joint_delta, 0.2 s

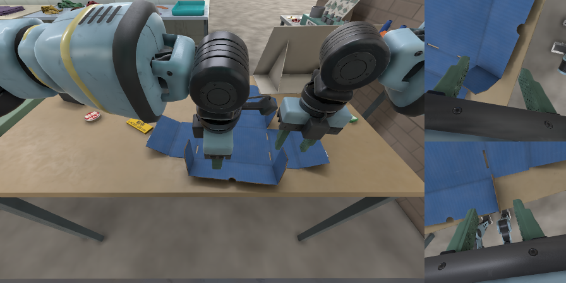R joints 142 46 -102 117 101 -85 77, 460 -192 955, 6 0 -100, -12 -99 -1, 50. L joints 135 13 -92 108 91 -87 3, 446 -12 958, 22 -1 -98, -97 3 -22, 70. Torso joints 357. Base. Head 0 49. Camera 209 -1 1255, 66 0 -75, 0 -100 0

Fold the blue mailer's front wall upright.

R501503501504497501499500 L500499499499499500500500 B500500500 E500500
